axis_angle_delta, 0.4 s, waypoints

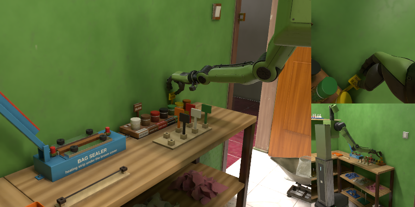R 652 -431 928, 48 -34 -81, 86 -1 51, 22, tips 15 29 124, 24 66 125, 6 66 125, -10 40 63. Base. Camera -20 845 1320, 49 -81 -30, -85 -52 1

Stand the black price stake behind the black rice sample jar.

position: -5.4 10.0 1.5; rotation: -0.45 0.80 0.40 24.7; gripper: 2.5; thumb: 0.0 -0.2 0.0; index: 0.0 0.0 0.0; middle: 0.0 0.1 0.0; ring: 0.0 0.0 0.3
base: 0.0 0.0 0.0
